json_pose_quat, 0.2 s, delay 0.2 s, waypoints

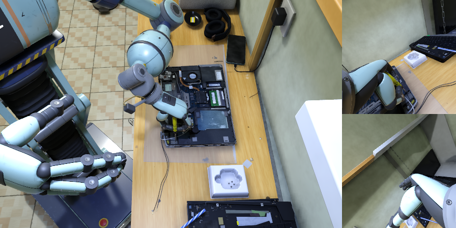R 505 -37 493, 7 94 -32, 99 -10 -8, 96, tips 15 -12 123, 21 106 124, 4 106 125, -13 107 122. L 437 227 76, 17 -7 -98, -81 -58 -10, 0, tips 18 -35 105, 19 -56 108, 7 -44 63, -10 -42 56. Camera 707 -103 814, -36 41 -84, 74 67 1
{"right": {"position": [0.505, -0.037, 0.493], "rotation": [0.414, -0.618, -0.527, -0.410], "gripper": 0.096, "thumb": [0.015, -0.012, 0.123], "index": [0.021, 0.106, 0.124], "middle": [0.004, 0.106, 0.125], "ring": [-0.013, 0.107, 0.122]}, "left": {"position": [0.437, 0.227, 0.076], "rotation": [0.009, -0.885, 0.458, -0.089], "gripper": 0.000, "thumb": [0.018, -0.035, 0.105], "index": [0.019, -0.056, 0.108], "middle": [0.007, -0.044, 0.063], "ring": [-0.010, -0.042, 0.056]}}

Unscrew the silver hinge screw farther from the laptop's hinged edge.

{"right": {"position": [0.507, -0.037, 0.492]}, "left": {"position": [0.435, 0.229, 0.074], "rotation": [0.012, -0.882, 0.459, -0.104], "gripper": 0.005, "thumb": [0.018, -0.031, 0.106], "index": [0.019, -0.060, 0.108]}}
